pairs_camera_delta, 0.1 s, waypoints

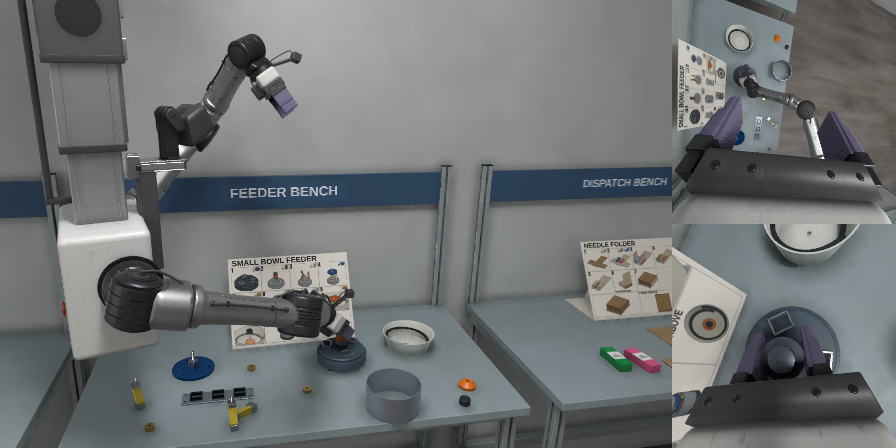R 25 339 1692, 52 55 65, 65 23 -72, 39. L -126 -299 1378, 58 80 17, 17 9 -98, 94. Base. Camera 922, 2 -96 -29

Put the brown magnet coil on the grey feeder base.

R: position x=+0 y=+11 z=+4 rotation rx=-0.1 ry=-0.4 rz=+0.0 grip=-10 | L: position x=+0 y=+0 z=+0 | base forward=+0 left=+0 turn_left=+0.0
